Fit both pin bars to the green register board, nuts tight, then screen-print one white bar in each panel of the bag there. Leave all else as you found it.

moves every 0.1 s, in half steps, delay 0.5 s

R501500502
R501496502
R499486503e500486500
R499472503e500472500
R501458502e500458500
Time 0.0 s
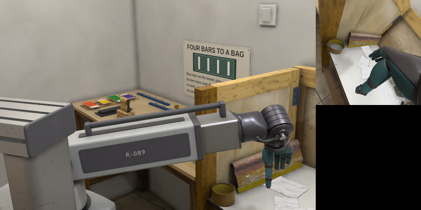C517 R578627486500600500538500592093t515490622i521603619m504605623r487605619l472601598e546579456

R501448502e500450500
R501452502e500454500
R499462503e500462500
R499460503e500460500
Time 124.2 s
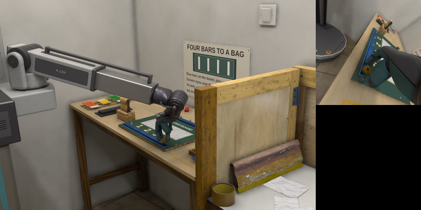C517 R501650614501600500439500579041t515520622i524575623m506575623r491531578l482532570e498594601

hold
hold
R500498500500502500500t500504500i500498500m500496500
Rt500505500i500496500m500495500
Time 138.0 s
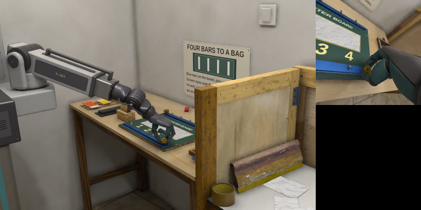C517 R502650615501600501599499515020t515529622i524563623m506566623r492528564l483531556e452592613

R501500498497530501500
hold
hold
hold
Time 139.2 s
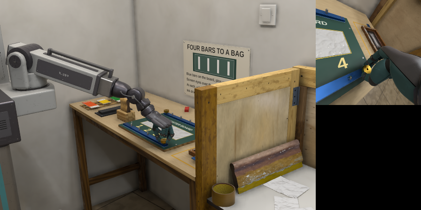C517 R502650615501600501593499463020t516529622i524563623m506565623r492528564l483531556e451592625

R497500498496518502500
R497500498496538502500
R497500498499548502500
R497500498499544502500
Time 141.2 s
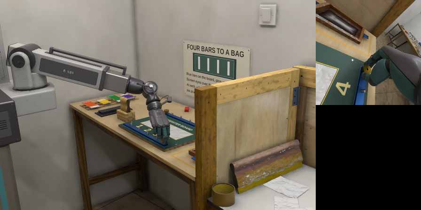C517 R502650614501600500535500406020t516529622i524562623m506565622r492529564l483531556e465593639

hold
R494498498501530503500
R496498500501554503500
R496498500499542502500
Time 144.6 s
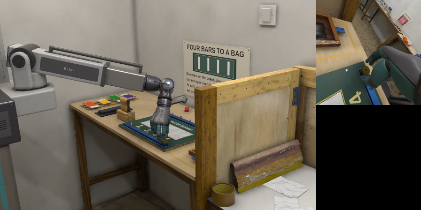C517 R503647614500600500476500403043t514519622i524576623m507577623r491531577l482531567e484592641

R594500543501450498500
R592500542501452498500
R594500543501450498500
R594500543501450498500
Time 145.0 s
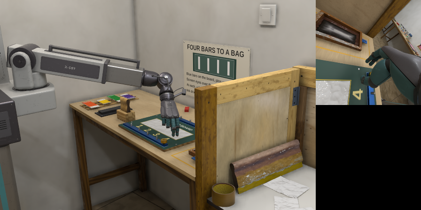C517 R516642620499600500521500402042t515519622i524576623m507576623r491532578l482532569e481587645

R594500543501450498500
R594500543501450498500
R587500542501454498500
R557500527501472498500
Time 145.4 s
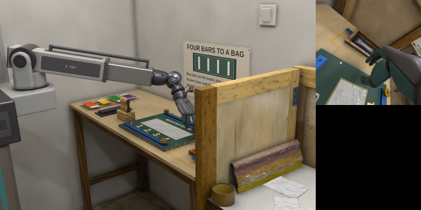C517 R537642630499600500558500419042t515519622i524576623m507576623r491532578l482532570e495587649

R521500508501490498500
hold
hold
hold
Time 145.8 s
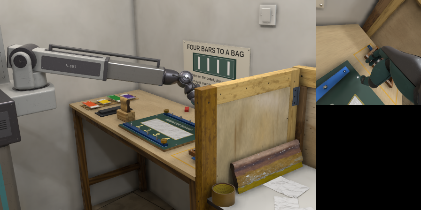C517 R556642639499600500583500444042t515519622i524576623m507576623r491532578l482532570e508588650

B498495500
B494486500
B489476500
B484468500
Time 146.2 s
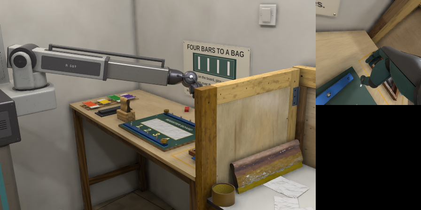C517 R559642640500600500585500448042t515519622i524576623m507576623r491532578l482532570e509588650

B481461500
B478455500
B477452500
R502500501 B476449500
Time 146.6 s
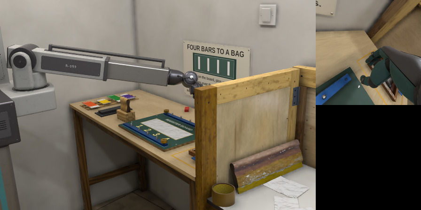C517 R560642637500600500585500447042t515519622i524576623m507576623r491532578l482532570e510588647

B476450500
B478453500
B480457500
B482463500
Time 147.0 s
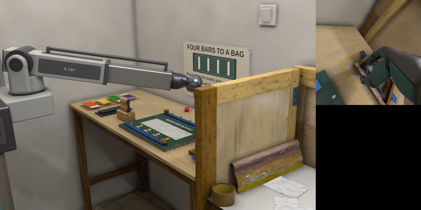C517 R563642614500600500585500447042t515519622i524576623m507576623r491532578l482532570e513588624

B486472500
B491481500
B495490500
hold
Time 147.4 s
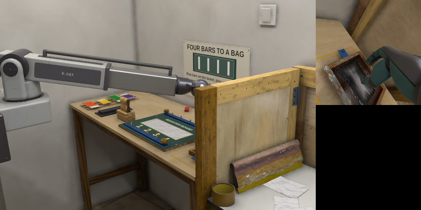C517 R566642595500600500585500447042t515519622i524576623m507576623r491532578l482532570e516588607

hold
hold
hold
hold
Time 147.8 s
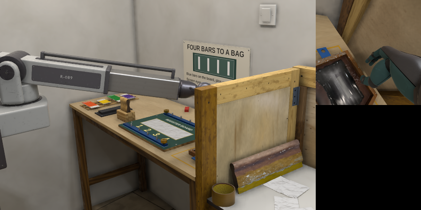C517 R568642582500600500585500447042t515519622i524576623m507576623r491532578l482532570e518588592

hold
R500502500506520506500t500501500
R501502498510542511500t500504500i500496500m500496500
R504502498512550515500t500505500i500495500m500495500
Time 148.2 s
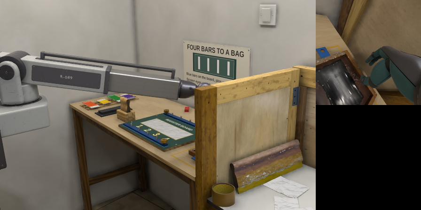C517 R568642583500600500585500447042t515519622i524576623m507576623r491532578l482532570e518588592

R503502499510548514500t500505500
R503502499506530509500t500501500m500499500
Rt500508498i500496499m500497499r500499498l501500499
R500500500t500501500i500499500m500499500r500500499l501500500
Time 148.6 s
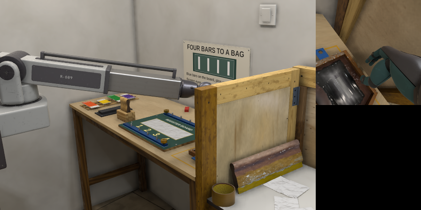C517 R568643582496600504576505436041t515520622i524576623m507575623r491532578l482532570e522587593

Rt500503499i500499500
R500500500500500500500t501510497i499495500m499495499r500499497l501500499
Rt500499500i500499500m500499500r501500500l500501501
R500514500500502500500t500503500i500499500m500498500r500500499
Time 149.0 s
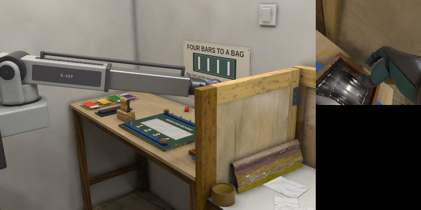C517 R568643582492599511560514421033t515524622i524571623m507571623r491532578l482532570e528586595

R499538497500504500500t499494502i501502500m500502501r500500501
R499552497502506501500
R499552497
R500538500
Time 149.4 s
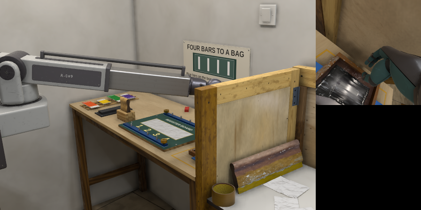C517 R568643582492599511559514421021t516531620i523567623m506568622r491531577l482532569e529586595

R500516500
R500504500
hold
hold
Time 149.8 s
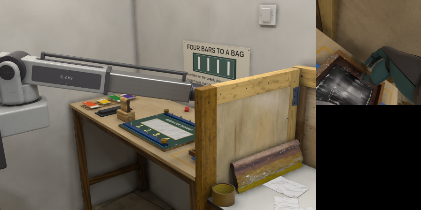C517 R568651582491599512557515419027t515527622i524569623m506569623r491531579l482533570e529591594

R501502503t500504500i500499500m500497500
R501504503t500506500i500497500m500495500
hold
Rt500505500i500497500m500495500
Rt500504500i500497500m500495500
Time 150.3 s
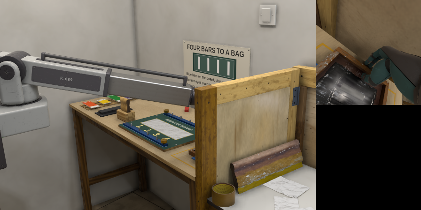C517 R568655581492599512557515419028t515526622i524569623m506569623r491531579l482533570e529596594

Rt500504500i500497500m500495500
Rt500504500i500497500m500495500
Rt500499500i500497500m500500499
Ri500497499
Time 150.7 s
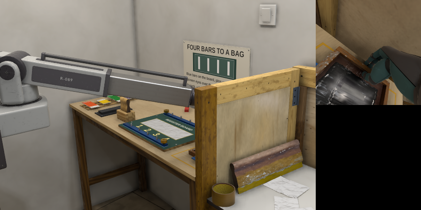C517 R568655582492599512557515419019t515532622i524566623m506564623r491531579l482533570e529596594

Ri500497499m500500499
Ri500499500
Rt501510497i499499500m500496499r500500498l501500499
Rt502518493i498495499m500492497r500499496l501499497
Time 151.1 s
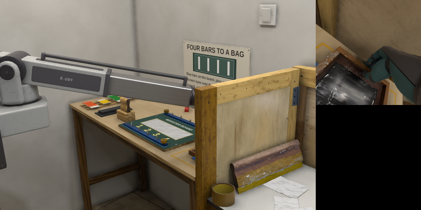C517 R568655582492599512557515419013t515534623i524563623m506561624r491531579l482533570e529596594

Rt503523490i498490497m499489495l502499496
Rr500499496l502499496
Rt502520491m499489495r500499496l502500496
Rr500499496l501499496
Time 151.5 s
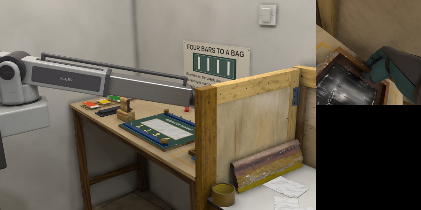C517 R568655582492599512557515419013t515533622i524561623m506561623r491531578l482533570e529596594

Rr500499496l501499496
Rr500499496l500499496
Rr500499496l501500496
Rr500499496l500500497
Rr500499496
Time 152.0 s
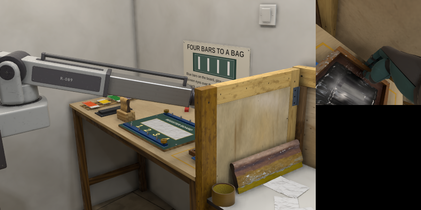C517 R568655582492599512557514419010t515536621i523560622m506560622r492530574l483531564e529596594

Rr500500496l500501498
hold
hold
R501490498505500503500t502520492r500500497
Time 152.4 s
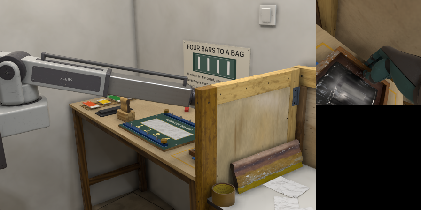C517 R568655582492599512557514419010t515536621i523560622m506560622r492529569l484530559e529596594

R501476498510500506500
R501462498508500505500
R501450503505500503500
R495448508
R487456520
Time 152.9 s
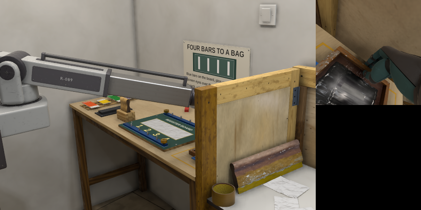C517 R568655582491599513557516419010t515536621i523560622m506560622r492529565l483531556e530596593

R469472544
R451490569
R442498579
R440500583
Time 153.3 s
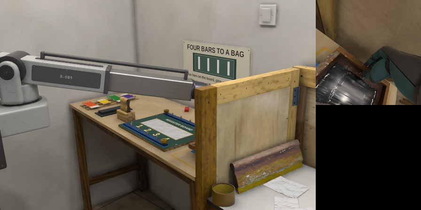C517 R568646582488598517556521420010t515535622i523560622m506560622r492528564l483531556e530587592

R441500581
R441500581
R441500581
R442500579
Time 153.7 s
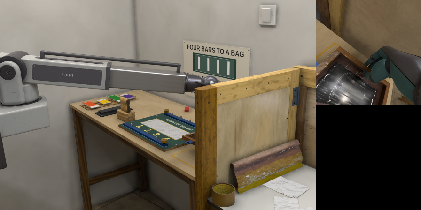C517 R558642595489598517556520420010t515535622i523560622m506560622r492528564l483531556e521584603

R443500582
R443498582
R441498581
R441500581
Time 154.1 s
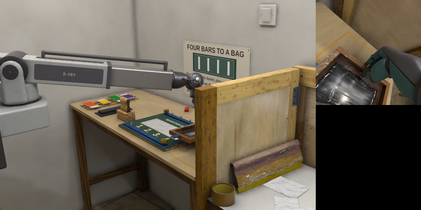C517 R545642612489598517556520420010t515535622i523560622m506560622r492528564l483531556e509584618

R441500581
R441500581t501521491
R443498582
R444498580
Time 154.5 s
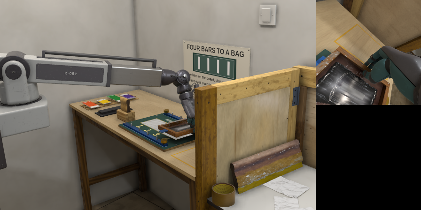C517 R533642629489598517556520420010t515535622i523560622m506560622r492528564l483531556e497583632

R441500581
R442500579500500500500
R441500581
R444500580
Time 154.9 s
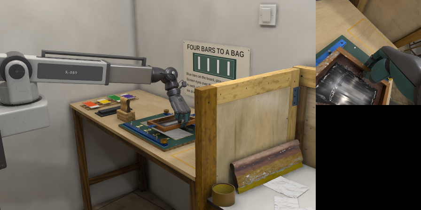C517 R520642646489598517556520420010t514535622i523560622m506560622r492528564l483531556e485583647

R449504572
R457508560
R476508534
hold
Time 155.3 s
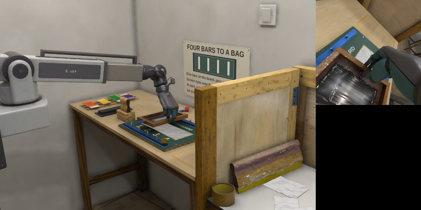C517 R508642662489598516556519420010t514535622i523560622m506560622r492528564l483531556e477583658

R500500500
hold
hold
hold
